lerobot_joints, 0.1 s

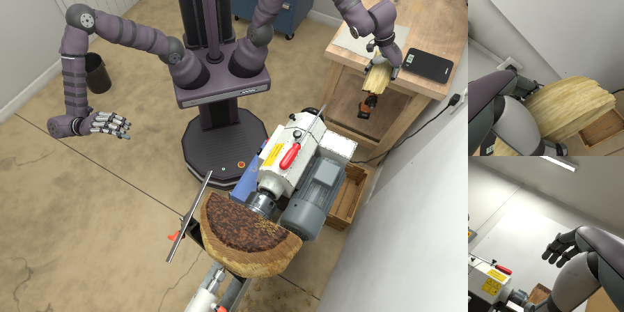R joints 78 22 29 109 -115 -102 43, 464 -390 1204, 42 84 -34, 17 30 94, 74, tips 15 -2 140, 21 86 141, 4 87 140, -13 87 136, -28 90 121. L joints 28 -6 -1 113 -40 40 39, 417 557 1140, -9 -10 -99, -67 -73 14, 46, tips 16 -2 141, 21 -69 140, 4 -56 137, -13 -61 135, -27 -70 121. Torso joints 571. Camera 1102 -147 2053, -47 9 -88, 24 97 -3
{"right_j1.pos": 78.4, "right_j2.pos": 22.1, "right_j3.pos": 29.4, "right_j4.pos": 109.1, "right_j5.pos": -114.7, "right_j6.pos": -102.4, "right_j7.pos": 43.0, "right_grip.pos": 65, "right_thumb_x.pos": 14.6, "right_thumb_y.pos": -2.4, "right_thumb_z.pos": 139.5, "right_index_x.pos": 20.9, "right_index_y.pos": 86.4, "right_index_z.pos": 140.7, "right_middle_x.pos": 4.1, "right_middle_y.pos": 87.1, "right_middle_z.pos": 140.4, "right_ring_x.pos": -12.5, "right_ring_y.pos": 87.1, "right_ring_z.pos": 136.3, "right_little_x.pos": -27.7, "right_little_y.pos": 89.7, "right_little_z.pos": 121.1, "left_j1.pos": 27.6, "left_j2.pos": -6.2, "left_j3.pos": -1.0, "left_j4.pos": 113.4, "left_j5.pos": -39.7, "left_j6.pos": 39.5, "left_j7.pos": 39.2, "left_grip.pos": 40, "left_thumb_x.pos": 15.5, "left_thumb_y.pos": -1.7, "left_thumb_z.pos": 141.0, "left_index_x.pos": 21.1, "left_index_y.pos": -68.8, "left_index_z.pos": 139.6, "left_middle_x.pos": 4.2, "left_middle_y.pos": -56.2, "left_middle_z.pos": 137.4, "left_ring_x.pos": -12.5, "left_ring_y.pos": -60.7, "left_ring_z.pos": 135.1, "left_little_x.pos": -27.4, "left_little_y.pos": -70.5, "left_little_z.pos": 120.7, "t1.pos": 571.2}

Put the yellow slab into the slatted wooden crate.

{"right_j1.pos": 78.6, "right_j2.pos": 22.2, "right_j3.pos": 29.7, "right_j4.pos": 109.1, "right_j5.pos": -114.7, "right_j6.pos": -102.4, "right_j7.pos": 43.1, "right_grip.pos": 65, "right_thumb_x.pos": 14.7, "right_thumb_y.pos": -2.6, "right_thumb_z.pos": 139.5, "right_index_x.pos": 20.8, "right_index_y.pos": 86.5, "right_index_z.pos": 140.7, "right_middle_x.pos": 4.1, "right_middle_y.pos": 87.4, "right_middle_z.pos": 140.4, "right_ring_x.pos": -12.5, "right_ring_y.pos": 87.3, "right_ring_z.pos": 136.4, "right_little_x.pos": -27.7, "right_little_y.pos": 89.5, "right_little_z.pos": 120.9, "left_j1.pos": 28.5, "left_j2.pos": -6.4, "left_j3.pos": 0.0, "left_j4.pos": 113.4, "left_j5.pos": -39.4, "left_j6.pos": 39.6, "left_j7.pos": 39.0, "left_grip.pos": 27, "left_thumb_x.pos": 15.5, "left_thumb_y.pos": -18.2, "left_thumb_z.pos": 141.2, "left_index_x.pos": 20.7, "left_index_y.pos": -58.9, "left_index_z.pos": 137.7, "left_middle_x.pos": 4.2, "left_middle_y.pos": -55.8, "left_middle_z.pos": 137.2, "left_ring_x.pos": -12.5, "left_ring_y.pos": -61.2, "left_ring_z.pos": 135.1, "left_little_x.pos": -27.1, "left_little_y.pos": -67.6, "left_little_z.pos": 120.3, "t1.pos": 555.0}
